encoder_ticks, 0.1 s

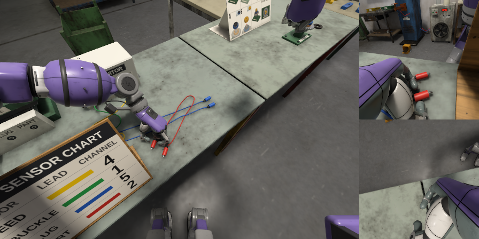R joints 140 48 -105 92 -99 93 50, 598 -315 321, 80 -31 -51, -57 -13 -81, 16, tips 17 25 106, 17 68 108, 6 43 74, -10 40 66. L joints 104 40 -114 95 -52 58 117, 337 95 5, -41 11 -91, 26 97 0, 16, tips 17 -25 106, 17 -68 107, 6 -43 74, -10 -40 66. Torso joints 440. Base. Head 0 59. Camera 150 0 488, 51 0 -86, 0 -100 0
3641,2589,855,3097,918,3106,2613,16,17,25,106,17,68,108,6,43,74,-10,40,66,3231,2501,750,3133,1461,2710,3374,16,17,-25,106,17,-68,107,6,-43,74,-10,-40,66,440,0,0,2048,2049,2720

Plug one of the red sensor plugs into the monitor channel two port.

3641,2589,855,3097,918,3106,2613,16,17,25,106,17,68,108,6,44,74,-10,41,66,3224,2499,748,3128,1459,2706,3370,16,17,-24,107,17,-69,107,6,-43,75,-10,-40,67,440,0,0,2048,2049,2720
